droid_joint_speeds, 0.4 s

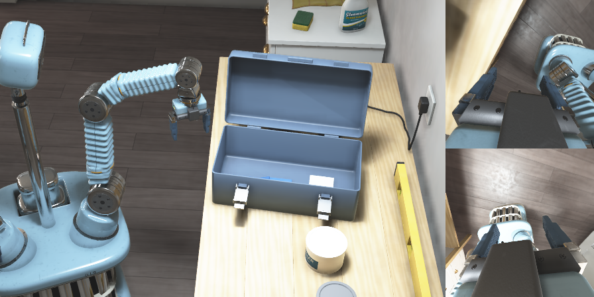R joints -22 9 2 70 -20 108 19, 425 -202 -6, 0 0 -100, 0 -100 0, 94. L joints 63 -24 7 78 -9 110 -61, 151 475 21, 0 0 -100, 0 -100 0, 94. Torso joints 174. Camera 1745 -34 1440, -70 27 -67, 36 93 1

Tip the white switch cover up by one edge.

[-0.01, 0.02, 0.01, -0.06, -0.01, 0.05, 0.00, 0.00, 0.01, 0.02, 0.02, -0.06, 0.00, 0.05, 0.00, 0.00, 0.093]
